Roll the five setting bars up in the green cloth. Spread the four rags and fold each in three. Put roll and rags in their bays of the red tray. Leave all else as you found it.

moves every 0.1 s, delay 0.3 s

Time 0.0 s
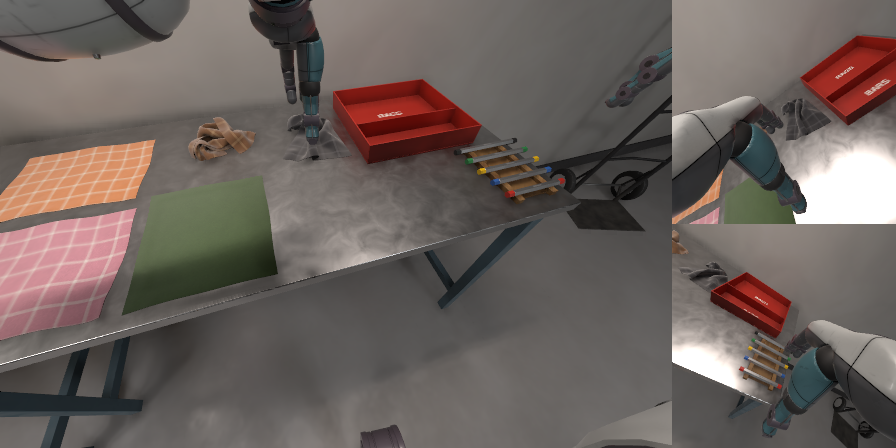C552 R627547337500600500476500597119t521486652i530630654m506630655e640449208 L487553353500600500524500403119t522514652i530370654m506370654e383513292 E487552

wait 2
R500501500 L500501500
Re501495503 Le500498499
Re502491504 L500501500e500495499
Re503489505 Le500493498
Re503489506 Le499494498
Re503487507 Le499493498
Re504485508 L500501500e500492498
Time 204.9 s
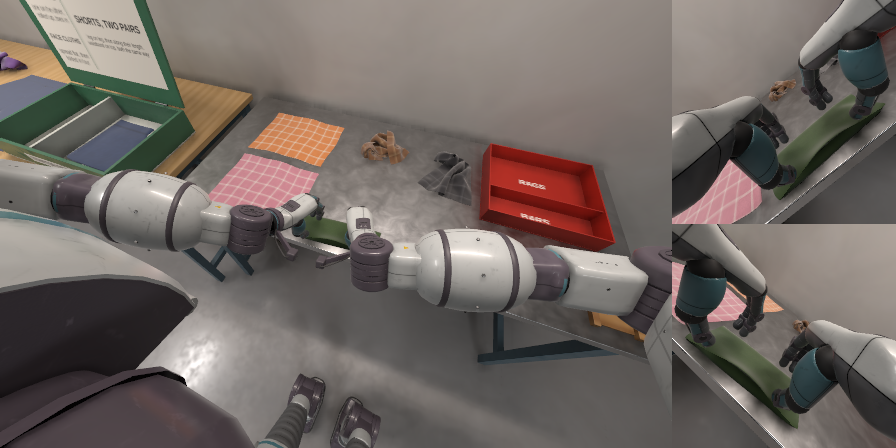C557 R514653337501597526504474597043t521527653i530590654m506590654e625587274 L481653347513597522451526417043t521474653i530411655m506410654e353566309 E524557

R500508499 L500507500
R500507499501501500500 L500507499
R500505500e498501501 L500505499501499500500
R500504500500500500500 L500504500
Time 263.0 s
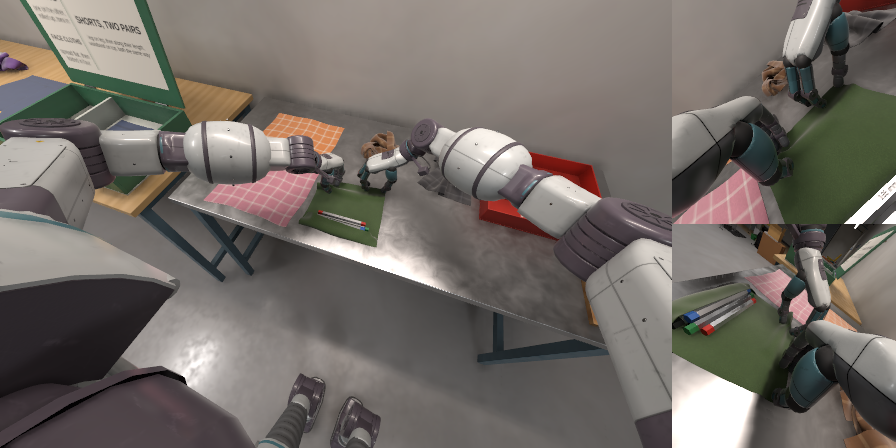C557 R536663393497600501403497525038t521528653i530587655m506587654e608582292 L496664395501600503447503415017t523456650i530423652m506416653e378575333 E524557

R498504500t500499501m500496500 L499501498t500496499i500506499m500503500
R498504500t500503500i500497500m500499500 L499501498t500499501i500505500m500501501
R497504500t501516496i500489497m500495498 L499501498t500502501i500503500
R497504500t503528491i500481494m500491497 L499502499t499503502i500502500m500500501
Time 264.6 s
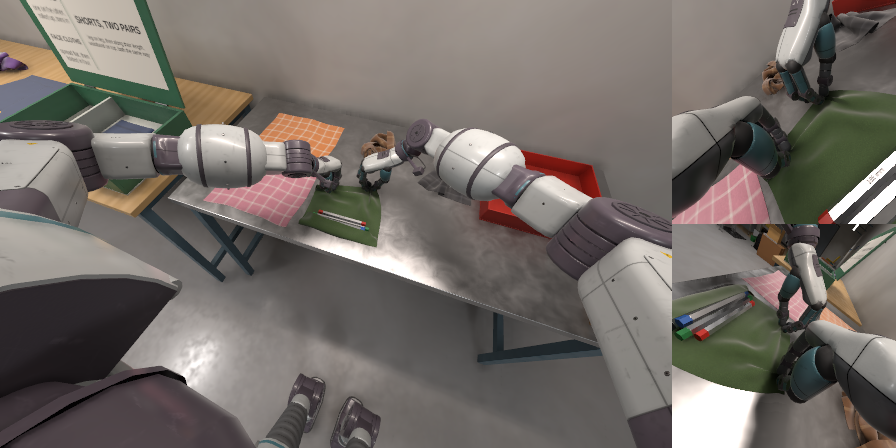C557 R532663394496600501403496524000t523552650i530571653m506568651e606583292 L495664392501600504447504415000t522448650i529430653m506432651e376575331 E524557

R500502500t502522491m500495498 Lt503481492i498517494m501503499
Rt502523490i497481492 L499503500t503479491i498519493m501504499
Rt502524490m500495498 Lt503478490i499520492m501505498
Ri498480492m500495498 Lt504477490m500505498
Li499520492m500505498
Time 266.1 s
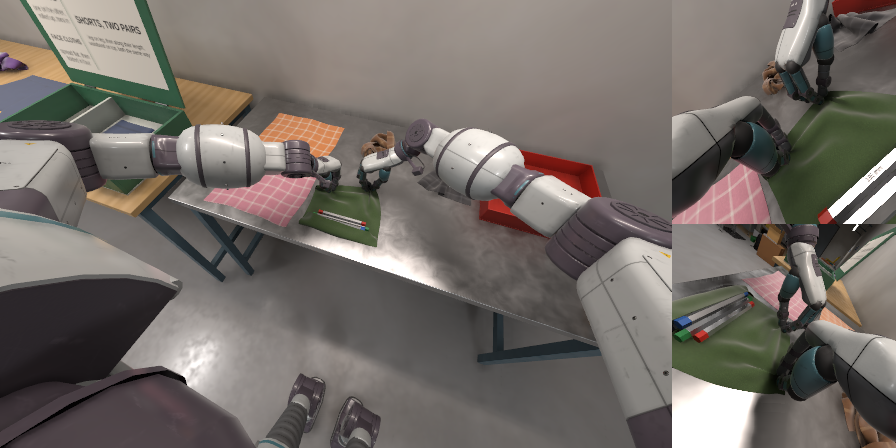C557 R532663394496600501403496524000t522552651i530570654m506566652e606583292 L494663392502600504447504415000t521446651i529431654m506434652e376575330 E524557

R499489496 L499492499
R499489494t504526488i502477490 L499492498m501506497
R499488493502500499500 L499491497i498521491
R498488491504500499500 L499491495m501507497
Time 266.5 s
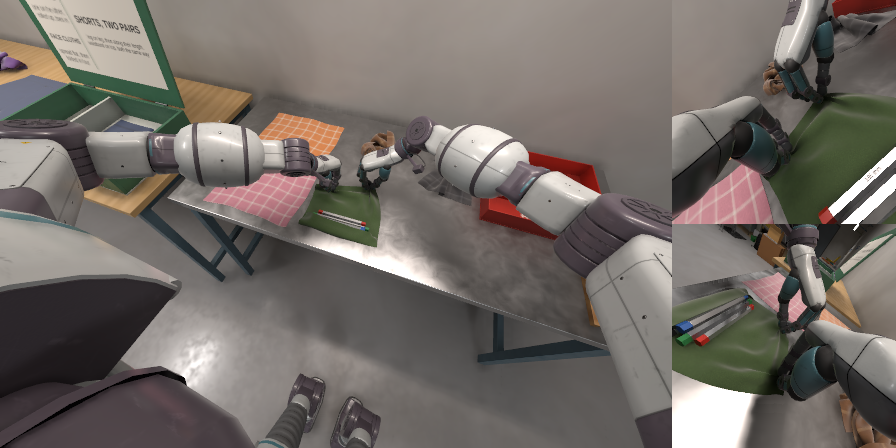C557 R531660393497600501403496524000t521552651i527570655m506565652e608580292 L494661391501600504447504415000t521446651i531431654m505435652e375574330 E524557

R498487487506499499500 L498490493
R498487484507499498500i496484493m501493497 L497490492
R499486483509500497500t504526489e524485487 L497489491t504477489
R498487483509500497500e523484487 L497490491
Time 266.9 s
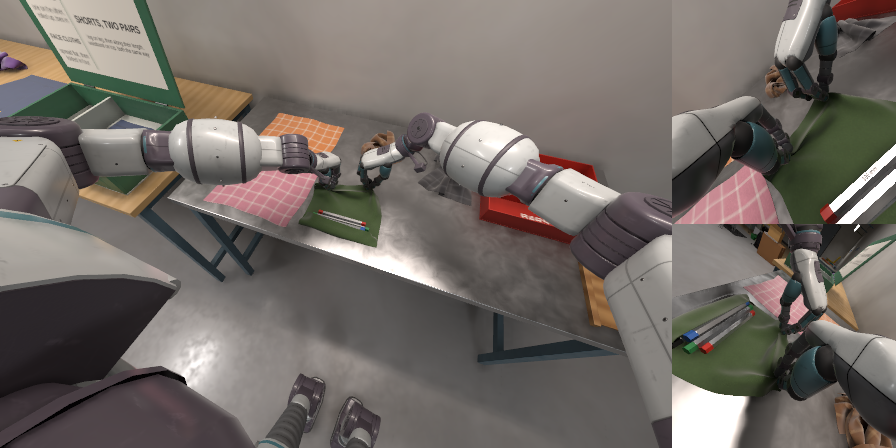C557 R531655390498600504403497524000t522552651i533564653m506566653e613577290 L494658390501600504447504415000t522444650i532437653m506434653e374572329 E524557

R498488484509500498500i496483492 L498491492
R498490486508500498500t504526488i496483492m500491496 L498493493
R500492489506500499500 L498494495
R499495493504500499500 L499496496
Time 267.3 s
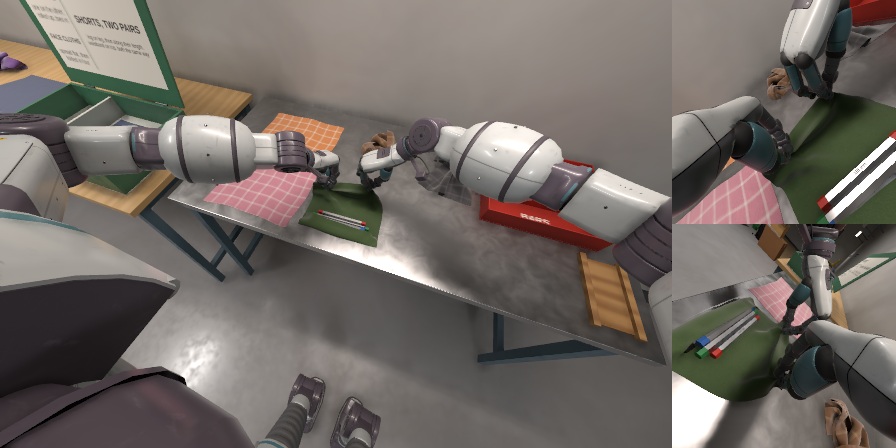C557 R530649384502599516403498524000t522554651i533563653m507566653e622572285 L493653386501600504447504415000t521444650i532436653m506434653e371570328 E524557

R500498497
hold
hold
hold
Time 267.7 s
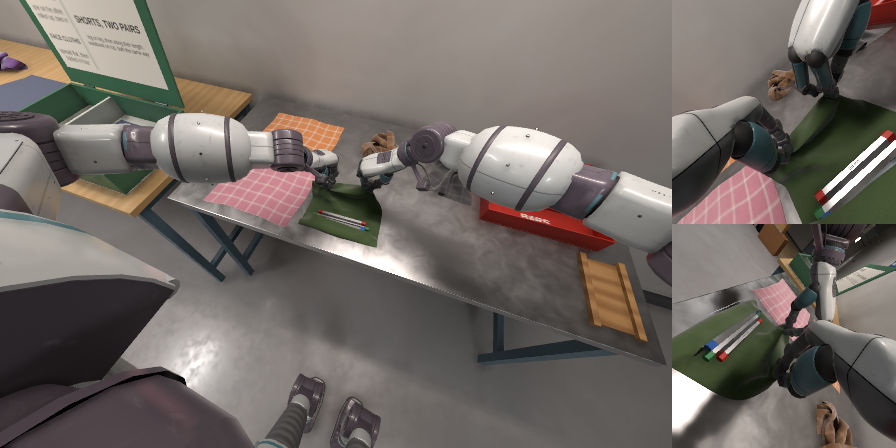C557 R530646379504597526403498524000t522556651i535562653m506566653e627569281 L492650384501600504447504415000t521444650i532436653m506434653e369569327 E524557

hold
hold
hold
hold
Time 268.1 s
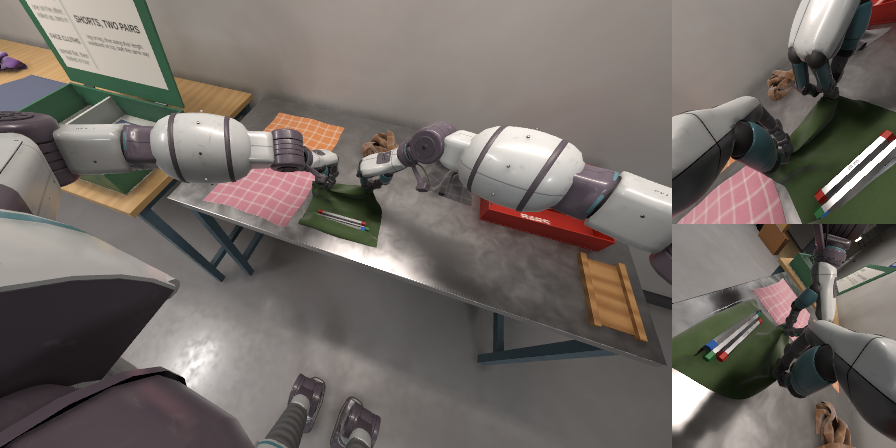C557 R530645379504596526403498524000t522557650i535562653m506566653e628568280 L492650384501600504447504415000t521444650i532436653m506434653e369569327 E524557

hold
hold
hold
hold
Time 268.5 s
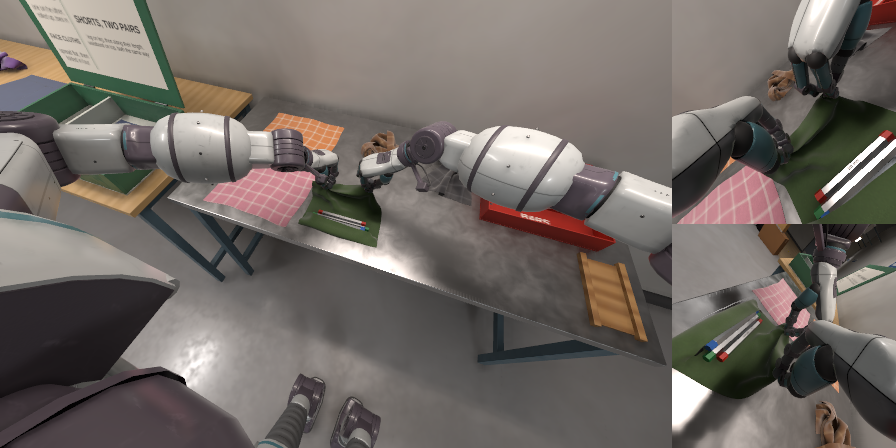C557 R530645379504596526403498524000t522557650i535562653m506566653e628569280 L492650384501600504447504415000t521444650i532436653m506435653e369569327 E524557

hold
hold
hold
hold
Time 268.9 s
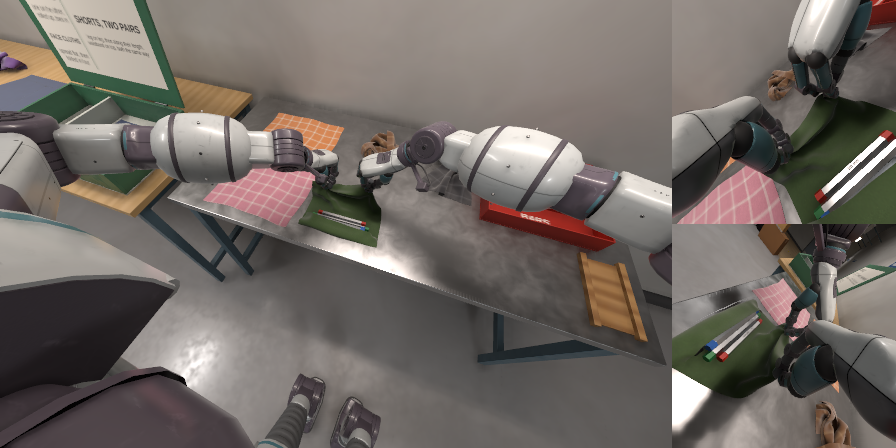C557 R530645379504596526403498523000t522557650i535562653m506565653e627569280 L492650384501600504447504415000t521444650i532436653m506435653e369569327 E524557

hold
hold
hold
hold
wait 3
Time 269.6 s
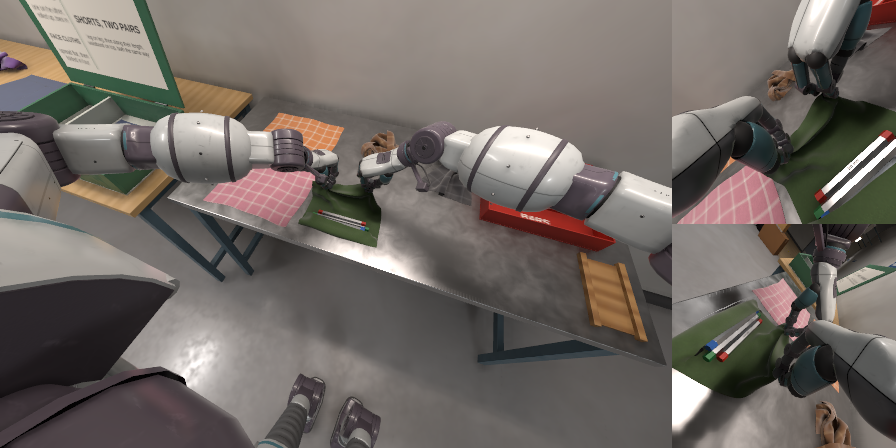C557 R530645379504596526403498523000t521558650i535562653m506563652e627569280 L492650384501600504447504415000t521444650i532436653m506435653e369569327 E524557

Rt505518491
hold
hold
hold
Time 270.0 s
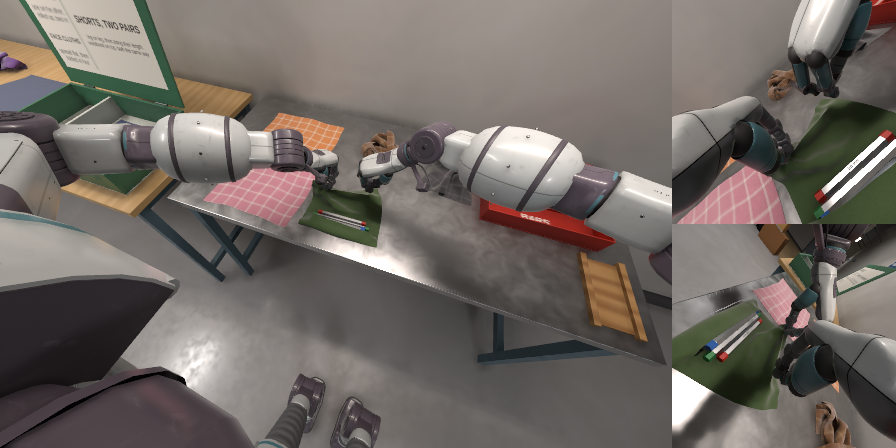C557 R530645379504596526403498523000t521561649i535561653m506562652e627569280 L492650384501600504447504415000t521444650i532436653m506435653e369569327 E524557

hold
Rt504516492i494486493m500496498
Rt502509496i495491496m500499500
Rt501502498i496495498m499501501
R499498496501500500500t501495501i499499500m499503502 L499499498
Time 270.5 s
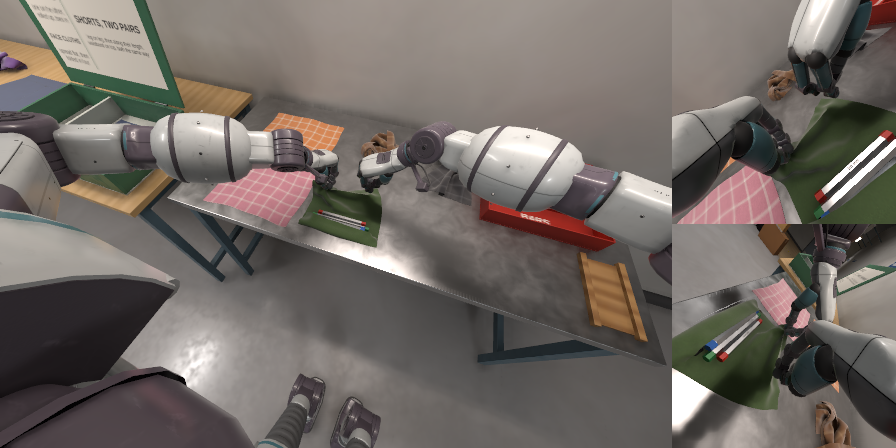C557 R530645379504596526403498523000t521561649i535561653m506562652e627569280 L492650384501600504447504415000t521444650i532436653m506435653e369569327 E524557

R497495492502500500500t500489502i499502501m499505503 L498496495501500500500
R496492489503500499500i500502501m499506503 L497494491502500499500
R496490487504500499500i500502501e508490495 L497492489503500499500e493493495
R495489484504500499500t500494502 L496492488503500499500
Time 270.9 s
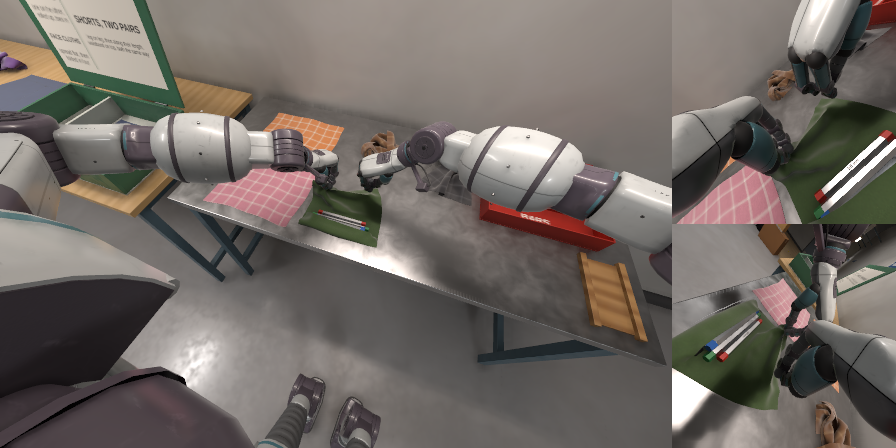C557 R530645379504596526403498523000t519560648i532564654m505563652e628568280 L492650383501600503447504415000t521444650i532436653m506435653e369569327 E524557

R494488483505500498500t501508498i499494498m500497499 L496491487503500499500
R494488481505500498500t503521492i498485493m501492496 L495492485503500499500
R494488481505500498500t505528488i498481491m502490495 L495491485503500499500
R493489480505500499500t504519492i498487494m501494497 L496492484503500499500
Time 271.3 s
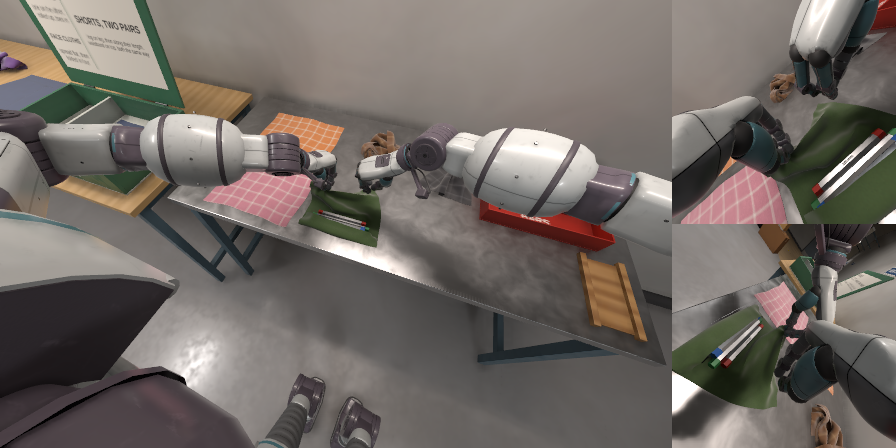C557 R528641374505595531403498523000t519550651i532566655m504568655e631565278 L491647380503600507447508415000t521444650i532436653m506435653e366567325 E524557

R493491480505500499500t503508497i496496498m501497499 L496493485503500499500
R494493481505500498500t500496501i497505502m500499500 L495496486504500499500
R494495482505500498500t500489504i499507503m500502501e505504492 L495497486504500499500
R494498482505500499500t500487504i500507503m500502501e505506491 L496500487504500499500
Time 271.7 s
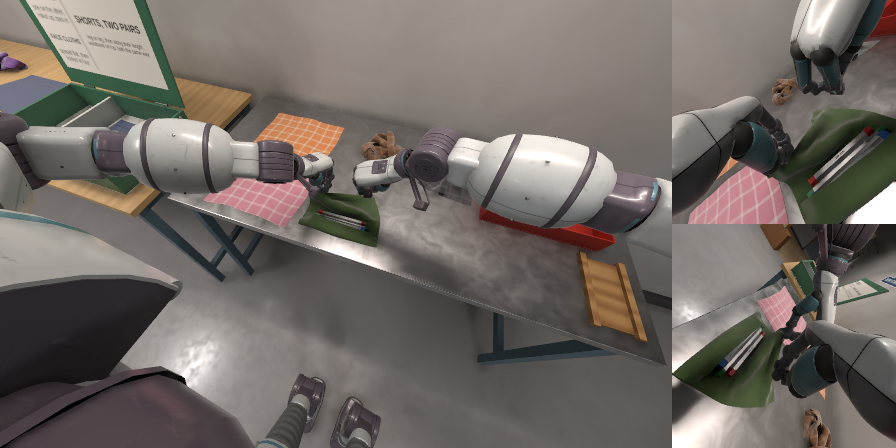C557 R526637367508592538403499523000t520563647i535556651m505565653e635564274 L489644374504599511448512416000t521444650i532436653m506435653e362565321 E524557

R494501482505500499500t499487504i501507503 L496501488504500499500
R494503482504500499500t499487503i502507503 L496503487503500499500
R494504482504500499500t499487503m500502501 L496503487504500499500
R495505482504500498500m500503501 L496505486504500499500
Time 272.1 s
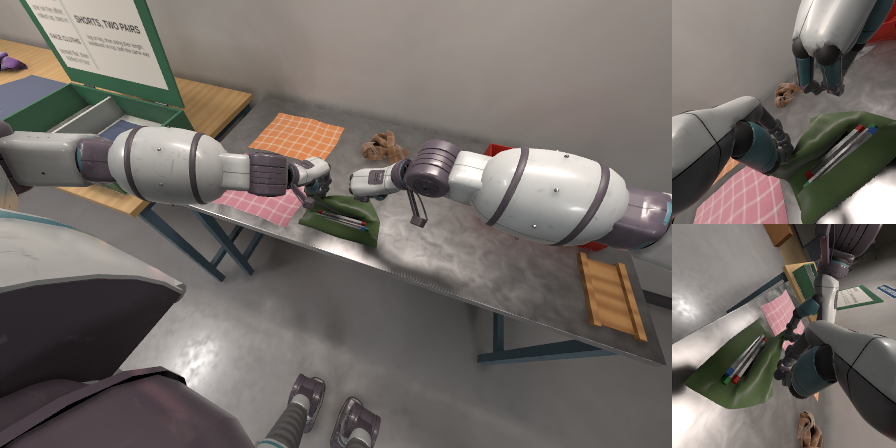C557 R523634359510589544403499523000t519562647i532560653m504566654e638566270 L487642369506598517448517416000t521444650i532436653m506435653e359564318 E524557

R494506482505500498500t498487503i502508503 L496506486505500499500
R494506482505500499500t500494502i500502501m500501500 L496506488505500498500
R494507482504500499500t501489502m500499500 L496507488505500498500
R495507483504500499500t502494502i498499500m501497500 L496507488505500499500
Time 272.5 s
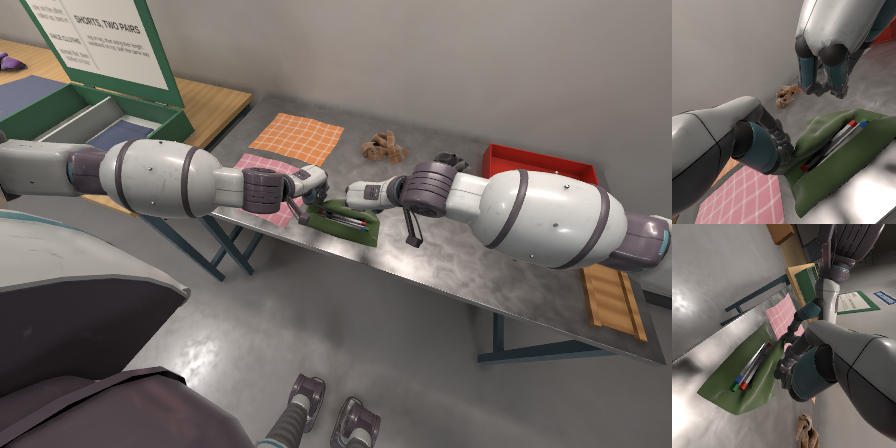C557 R521635352511586550403499523000t518559647i533561654m504566654e639572265 L486643363507597523448523418000t521444650i532436653m506435653e357565315 E524557

R495508483504500498500t502496502i498499499 L496507488505500499500
R496508484504500498500t502499501i498499499 L497507489504500498500
R496508486504500499500t501500501 L497507490504500498500
R496510487504500499500t501501501i499502500m500499500 L497508490505500499500
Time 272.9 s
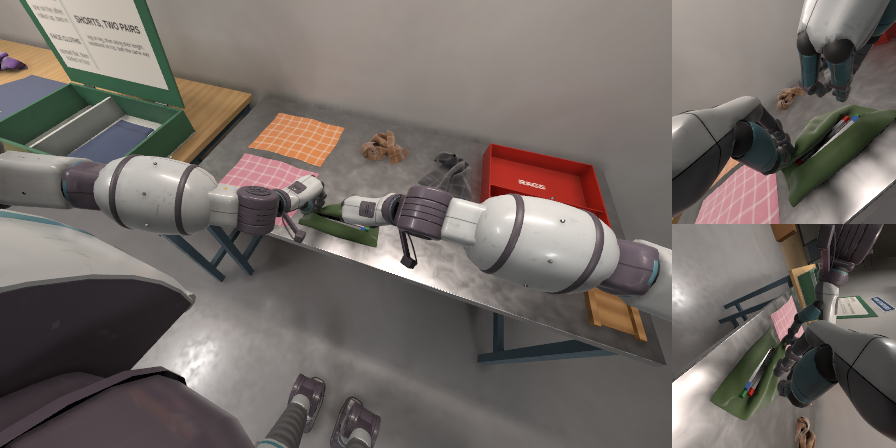C557 R518638344513582556403499523004t518543651i533567656m504567655e639580261 L484646358509595530449531420000t521444650i532436653m506435653e355566312 E524557

R496511487504500499500t501502501 L497509490505500499500
R496512488504500499500t501503501 L497509491505500499500e502505499
R496513489504500498500t501504500 L497509491505500498500
R496514489505500498500t501505501i500505501m501500500 L498510492506500498500
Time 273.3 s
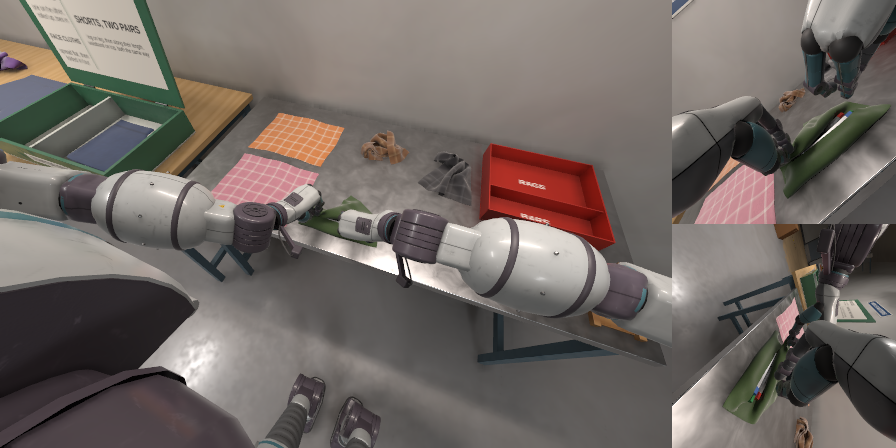C557 R517642338514578560403500523000t519542652i531560654m505565655e639587256 L483649354511592536450537422000t521444650i532436653m506435653e354568310 E524557

R496515489505500499500t501506500e497516488 L497511492505500498500
R497515490504500499500t501506500e497514489 L498510493505500499500
R499509495t501504499i500502500m500499499 L499506496
Ri500502500
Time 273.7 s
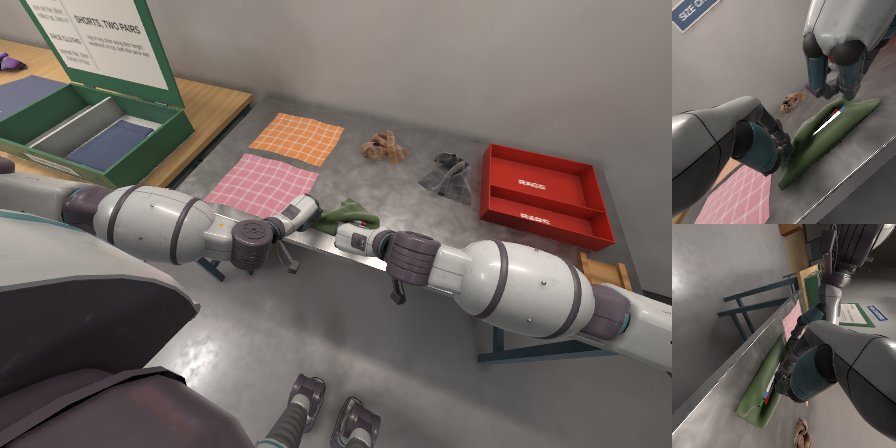C557 R515647333516574565403501523000t520545653i530560654m505565655e637594251 L482652350514589543450544425000t521444650i532436653m506435653e354571309 E524557

Ri500502500 L500500500
Rt501504499i500502500
Rt501504498 L500500500
hold
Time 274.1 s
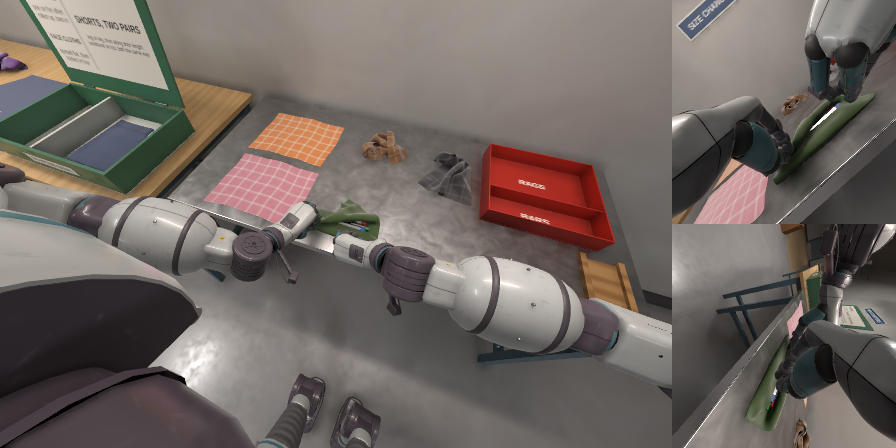C557 R515651331517572568403501523000t520547654i530561654m506564654e637598248 L481655349515587547451548427000t521444650i532436653m506435653e354573308 E524557

Ri501502500
Rt501505499i501502500m500499500
R502497502499500500500t501501500i501508502m500503501
R504492504496500501500t501490500i501517502m500515501
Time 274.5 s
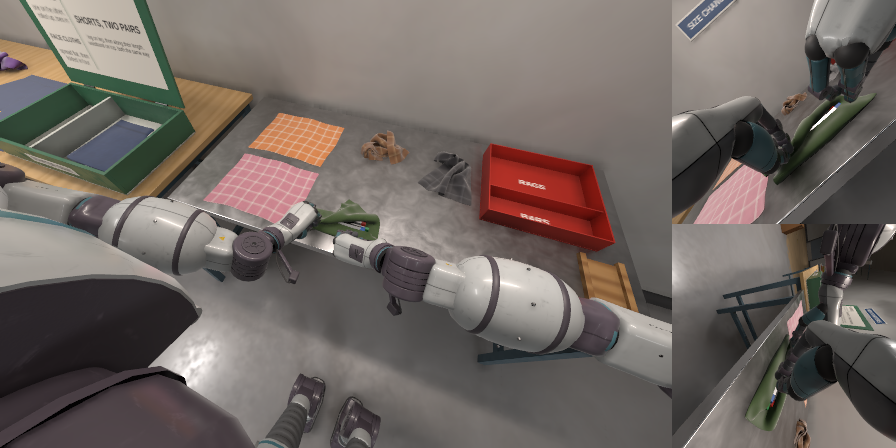C557 R515651331517572568403501523000t520547653i530561654m506564654e637598248 L481655349514587547451548427000t521444650i532436653m506435653e354573308 E524557

R507487507494500502500t500480500i501527502m500520501
R508485509492500502500t500479499i500524499m500523500
R510484511491500502500t500485500i499518500
R510483512490500503500t501494500i499507499
R510486512490500503500
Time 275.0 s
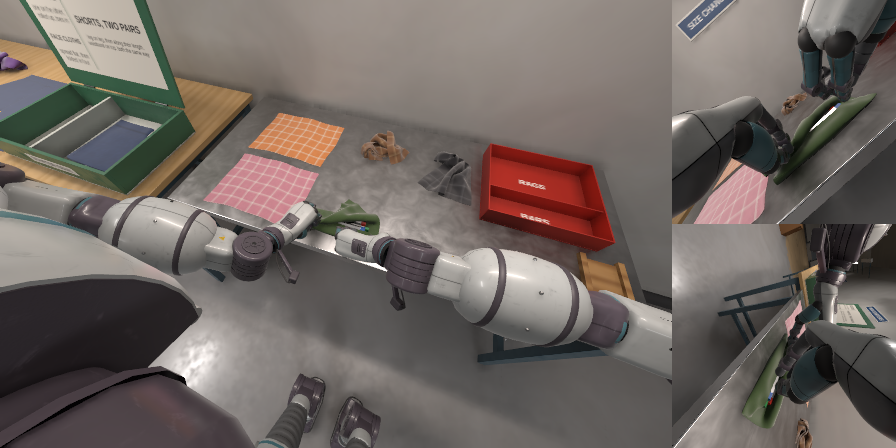C557 R516649332516574565403501523007t521543653i531569656m506572655e638593250 L481655349514587547451548427000t521444650i532436653m506435653e354573308 E524557

R509489513490500503500
R507493513491500503500
R506496514491501503500e501478512
R506498515492503504500e499482511
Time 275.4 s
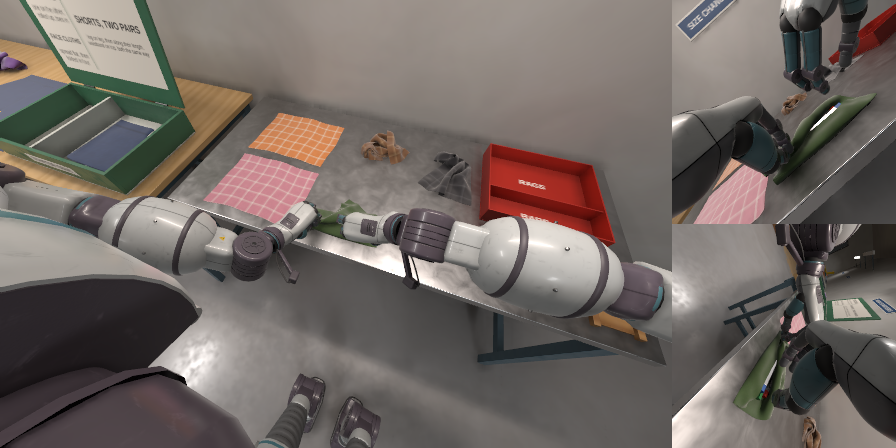C557 R520642336513583554403500523045t521525653i530590655m506590655e641581256 L481655349514587547451548427000t521444650i532436653m506435653e354573308 E524557

R506497517492504504500e499486510
R505499517492504505500e498491509
R505499518492505505500e497492509
R505499519492506505500
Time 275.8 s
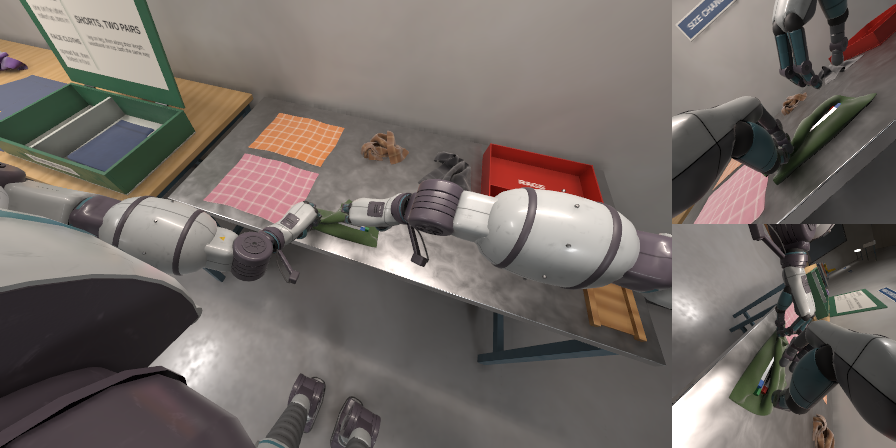C557 R522640341510589544403499524045t521525653i530590655m506591655e642572261 L481655349514587547451548427000t521444650i532436653m506435653e354573308 E524557

R505498519493507505500
R505499519493508505500
R505499519493508505500
R505500519493508505500
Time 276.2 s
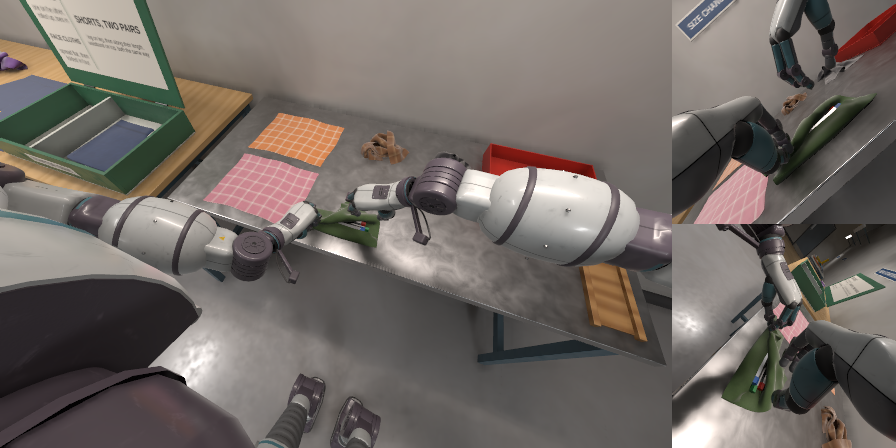C557 R525639349506595532405495532045t521525653i530590655m506591655e641568265 L481655349514587547451548427000t521444650i532436653m506435653e354573308 E524557

R505500518493508505500
R504500517494508504500
R504499517494508504500
R503500515495508504500
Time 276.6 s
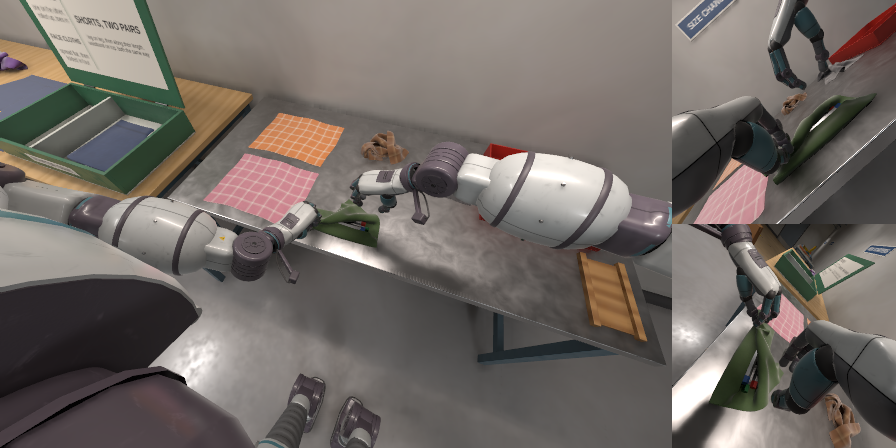C557 R526639356502598521410492543045t521525653i530590655m506591655e639568267 L481655349514587547451548427000t521444650i532436653m506435653e354573308 E524557

R504500514495507504500
R503500513496506503500e497499505
R503499511496505503500e497497505
R502500509497504502500
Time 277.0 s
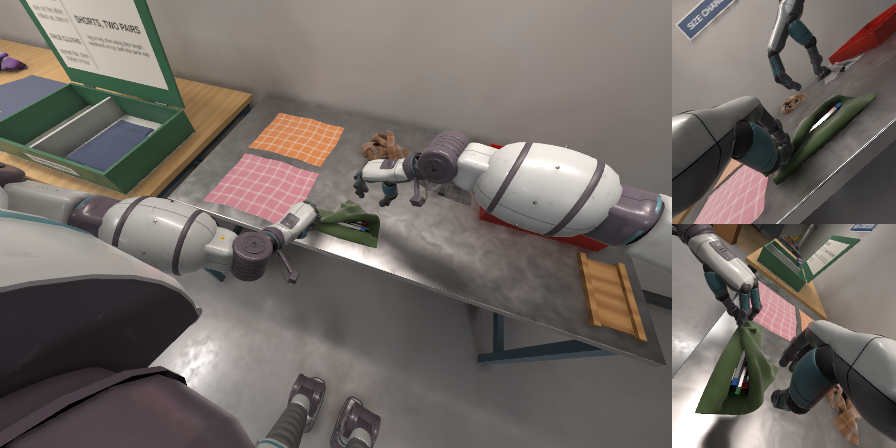C557 R528639362498599513416492553045t521525653i530590655m506591655e636569270 L481655349514587547451548427000t521444650i532436653m506435653e354573308 E524557

R501500507498503502500
R501500504499502501500
hold
hold
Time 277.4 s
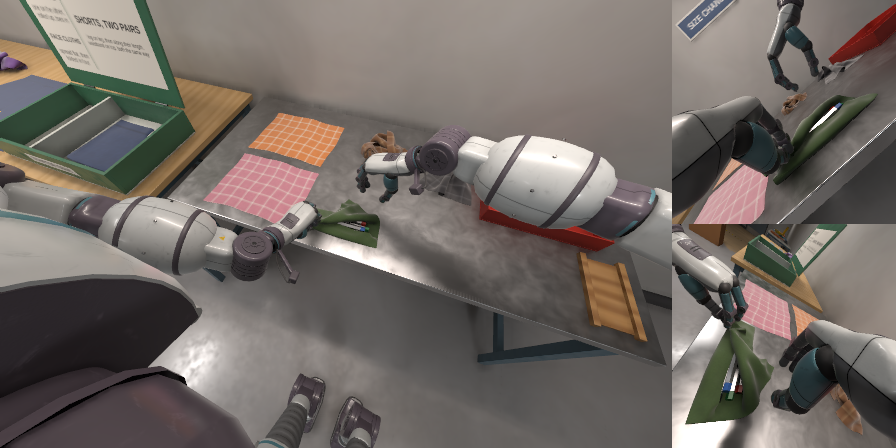C557 R529639367494600506421491561045t521525653i530590655m506591655e635569272 L481655349514587547451548427000t521444650i532436653m506435653e354573308 E524557

hold
R498502501500504500500t500503500i500497500m500497500
R496504502500507500500t500505499i500496499m500498499
R493505502500510500500t500502500i500498500m500498500
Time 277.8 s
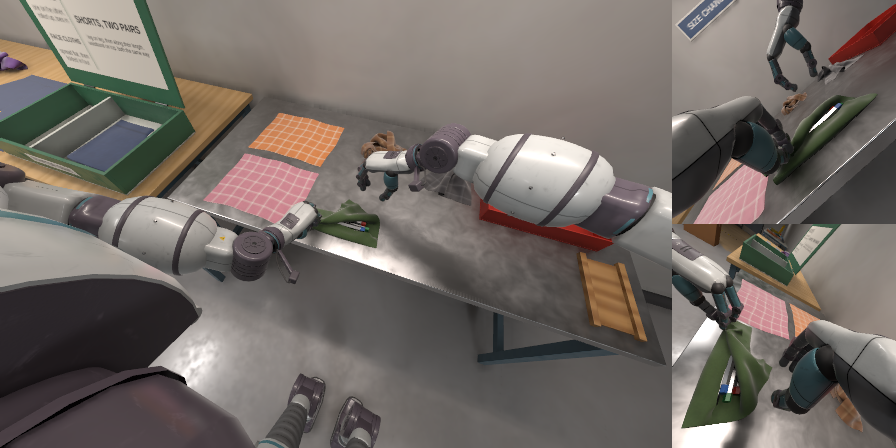C557 R529639369493600505422491562045t521525653i530590655m506591655e635569272 L481655349514587547451548427000t521444650i532436653m506435653e354573308 E524557

R493504502499512499500t500501500m500499500
R492505503499514499500
R491506503500516499500
R489508503500517499500e489516505
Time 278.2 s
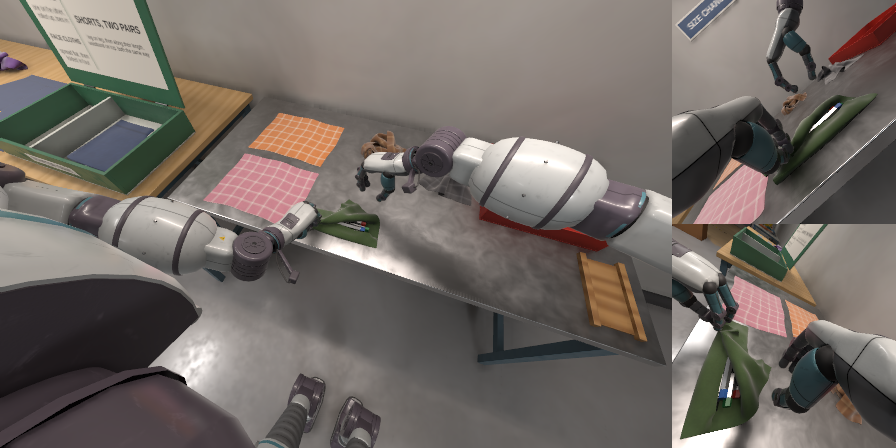C557 R528640369493600505427491567039t521528653i530587655m506588654e634571272 L481655349514587547451548427000t521444650i532436653m506435653e354573308 E524557

R489507504500518499500
R488508505499518499500
R488508504499519499500
R488508504500519499500
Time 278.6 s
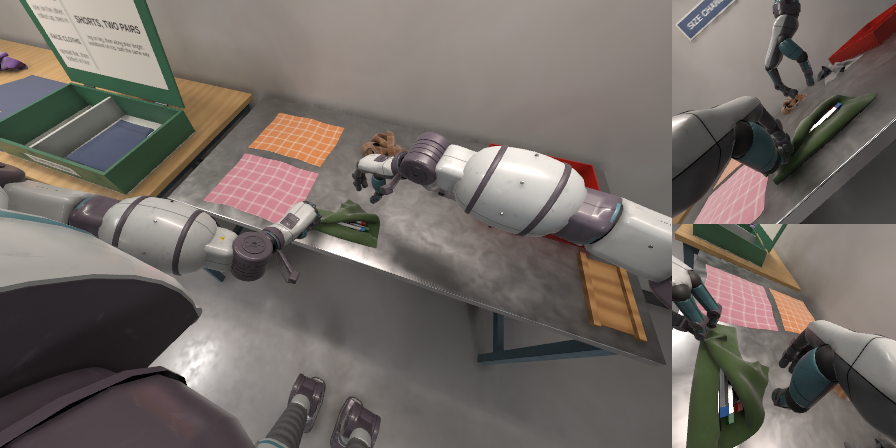C557 R524643370496600505445494583039t521528653i530588655m506588654e630577274 L481655349514587547451548427000t521444650i532436653m506435653e354573308 E524557

R488508504500518499500
R489509504500517499500e480516509
R489509503500517499500e480514510
R490510503500515499500
